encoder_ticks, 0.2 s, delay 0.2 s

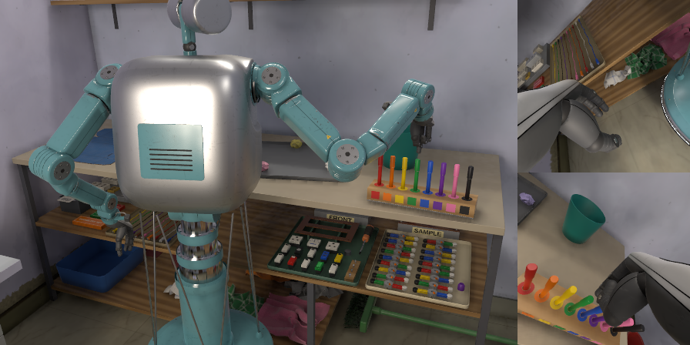R joints -31 38 84 107 66 -89 -13, 192 -662 943, -1 2 -100, 89 -46 -2, 0, tips 22 45 82, 17 50 125, 6 44 76. L joints -45 24 -1 104 10 -27 15, 111 323 564, -26 0 -97, -97 0 26, 46, tips 15 -16 124, 21 -77 125, 4 -77 125. Torso joints 270. Base. Camera -1258 -467 1456, 91 19 -38, 19 -98 -4
1697,2481,3004,3261,2803,1030,1898,0,22,45,82,17,50,125,6,44,76,1535,2319,2032,3236,2157,1736,2218,46,15,-16,124,21,-77,125,4,-77,125,270,0,0,2048

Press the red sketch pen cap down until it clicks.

1732,2391,3021,3380,2872,1050,1864,0,21,44,80,17,48,125,6,44,74,1535,2319,2032,3237,2156,1736,2218,46,15,-16,124,21,-78,125,4,-77,125,270,0,0,2048
